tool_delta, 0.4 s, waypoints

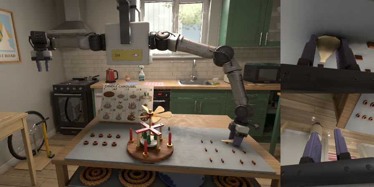R -560 73 946, 0 100 -1, 95 0 31, 28. L 520 470 817, -17 98 2, -12 0 -99, 41. Base. Camera 1360, 0 23 97, 100 1 0

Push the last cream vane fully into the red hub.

R500500500 L415544386491500450490 B500500500
